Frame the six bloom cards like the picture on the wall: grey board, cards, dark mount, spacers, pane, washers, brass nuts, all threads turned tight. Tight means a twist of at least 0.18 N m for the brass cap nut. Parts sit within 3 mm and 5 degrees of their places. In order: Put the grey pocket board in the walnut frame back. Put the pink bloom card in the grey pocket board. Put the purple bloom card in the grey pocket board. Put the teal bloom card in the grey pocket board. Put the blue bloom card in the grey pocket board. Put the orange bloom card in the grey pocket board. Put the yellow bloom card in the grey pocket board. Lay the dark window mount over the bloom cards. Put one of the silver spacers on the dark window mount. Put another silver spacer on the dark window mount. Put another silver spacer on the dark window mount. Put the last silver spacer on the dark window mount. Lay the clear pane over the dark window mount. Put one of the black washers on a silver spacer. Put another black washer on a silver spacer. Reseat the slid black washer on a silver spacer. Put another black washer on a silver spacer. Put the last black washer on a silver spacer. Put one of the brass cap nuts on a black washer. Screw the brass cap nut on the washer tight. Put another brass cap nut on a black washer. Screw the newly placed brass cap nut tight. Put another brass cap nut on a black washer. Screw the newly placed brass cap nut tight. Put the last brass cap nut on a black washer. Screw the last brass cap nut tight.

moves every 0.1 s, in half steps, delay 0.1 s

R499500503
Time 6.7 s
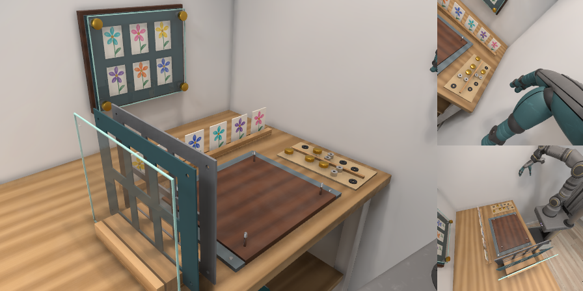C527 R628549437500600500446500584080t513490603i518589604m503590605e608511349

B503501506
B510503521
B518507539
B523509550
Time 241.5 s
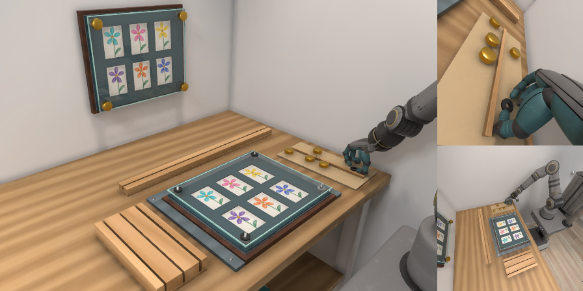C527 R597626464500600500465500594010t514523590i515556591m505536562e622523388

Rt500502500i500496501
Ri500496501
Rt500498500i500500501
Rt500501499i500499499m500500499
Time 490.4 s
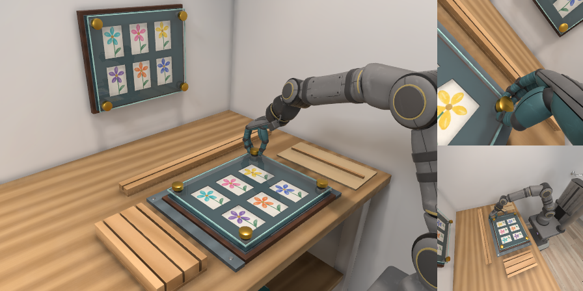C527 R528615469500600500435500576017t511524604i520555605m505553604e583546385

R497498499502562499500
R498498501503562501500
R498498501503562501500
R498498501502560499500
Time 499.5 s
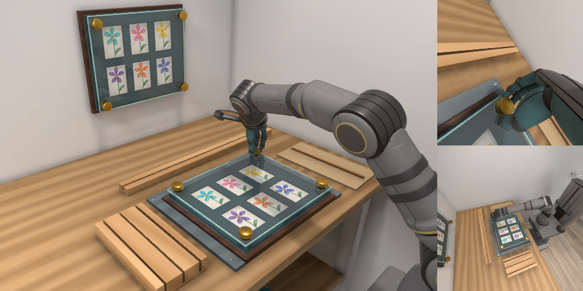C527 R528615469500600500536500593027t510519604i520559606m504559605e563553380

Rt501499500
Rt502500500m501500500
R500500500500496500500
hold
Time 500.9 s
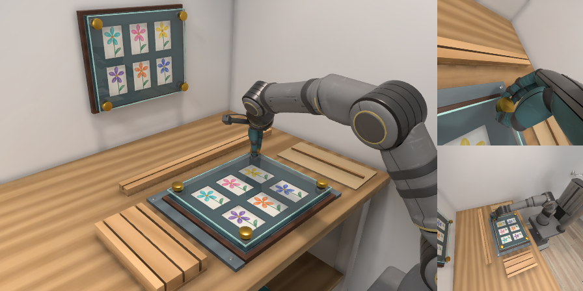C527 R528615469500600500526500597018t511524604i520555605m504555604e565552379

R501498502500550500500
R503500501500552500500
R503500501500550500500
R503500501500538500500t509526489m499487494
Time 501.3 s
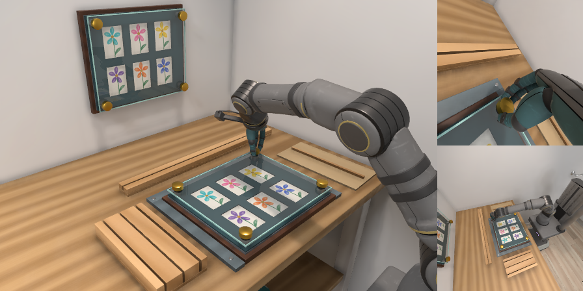C527 R528615469500600500550500586017t508524604i520554605m506555605e559557381

hold
Rt511526489i498487495
hold
hold
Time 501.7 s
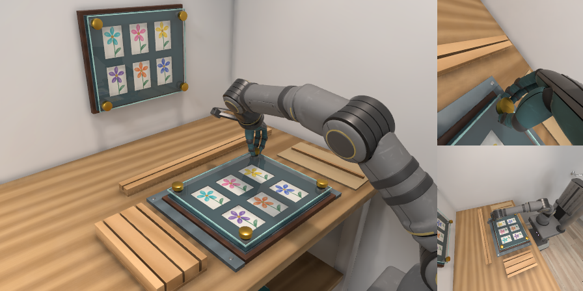C527 R528615469500600500561500579017t508524603i520553605m505555605e558559382

hold
Rt512527489
hold
hold
hold
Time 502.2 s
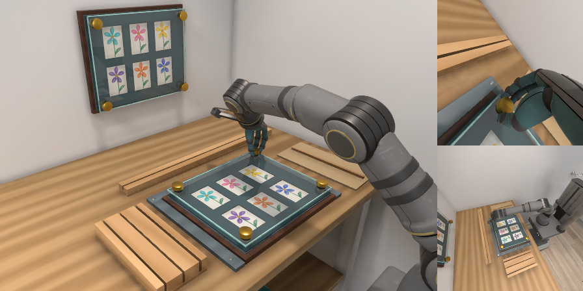C527 R528615469500600500561500579018t509524604i520554605m505554605e558559382

Rt510522492i497489496m499490496
Rt504509498i499496499m500496499
Rt500499500i500501500m500501500
Rt500499500
Rt500499500i500502500m500502500
R500496500t501499500i500502500m500502500
R500474500t501495500i500505500m500505500
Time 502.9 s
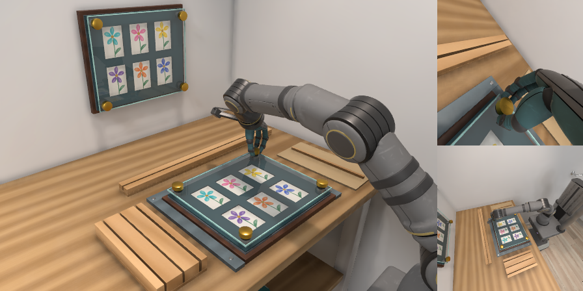C527 R528615469500600500561500579023t508521604i521556605m505557605e558559382

R502450499t503489500i500510500m500510500
R508428486497492499500t503487500i499513500m500513500
R516416469497484499500t503491500m500509500
R526412444497472499500m500505500
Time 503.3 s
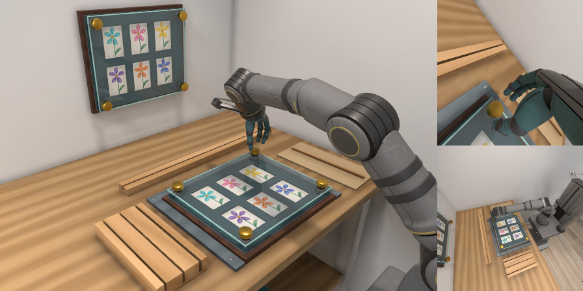C527 R528607468500600500560500580044t511510604i520567605m505568605e559557382

R535414427497466499500
R540418416500460500500i500501500
R541424418500460500500
R536440433502466499500
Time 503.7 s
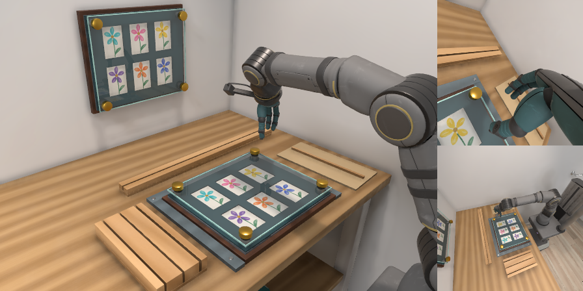C527 R534591455500600500541500591050t512508604i520570605m505570605e576543369

R527458453500476500500
R514476473500486500500
hold
hold
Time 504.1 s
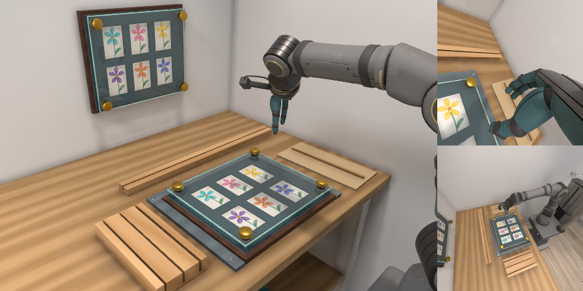C527 R538586449500600500530500595050t512508604i520570605m505570605e586540365

hold
R501500502
hold
hold
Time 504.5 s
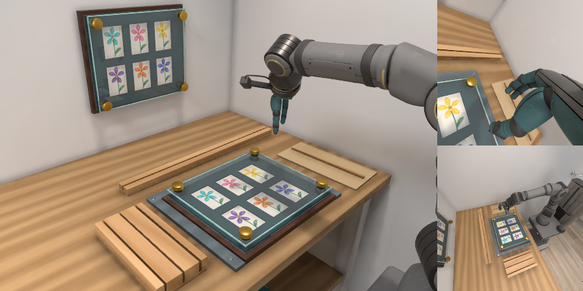C527 R538586449500600500530500595050t512508604i520570605m505570605e586540365

hold
R501500502
hold
hold
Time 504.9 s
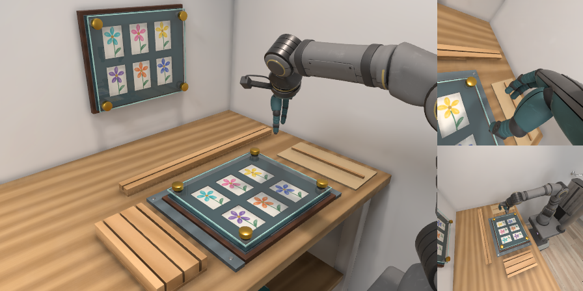C527 R538586449500600500530500595050t512508604i520570605m505570605e586540365

R501500502
done
